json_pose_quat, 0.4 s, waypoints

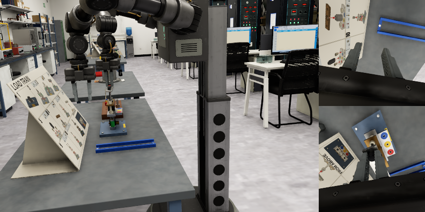R 402 -36 988, 1 -1 -100, -97 24 -1, 13. L 500 264 991, 0 0 -100, -100 2 0, 42. Base. Camera 351 1436 1242, -13 -96 -25, -99 14 -5
{"right": {"position": [0.402, -0.036, 0.988], "rotation": [0.001, 0.618, -0.786, 0.007], "gripper": 0.013}, "left": {"position": [0.500, 0.264, 0.991], "rotation": [0.000, 0.699, -0.716, 0.002], "gripper": 0.042}, "base": [0.000, 0.000, 0.000]}

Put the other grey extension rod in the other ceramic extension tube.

{"right": {"gripper": 0.024}}
